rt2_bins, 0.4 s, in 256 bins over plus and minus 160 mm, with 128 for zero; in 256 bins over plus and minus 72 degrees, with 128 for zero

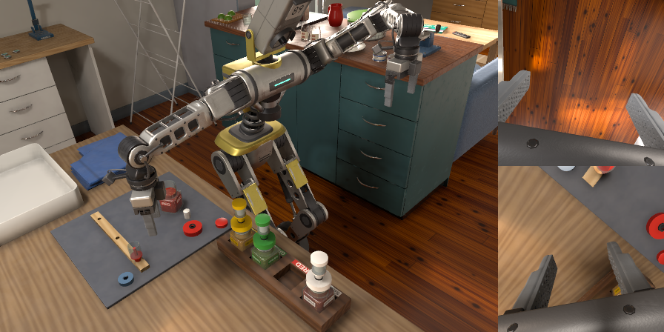R 294 -636 208, 0 0 -100, -80 60 0, 58. L 475 141 331, 0 0 -100, 0 100 0, 110. Base. Camera 1089 -933 894, -66 51 -56, 65 76 -8

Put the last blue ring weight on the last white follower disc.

0 85 69 97 128 128 145 129 128 128 128 128 128 128 0 128 128 128
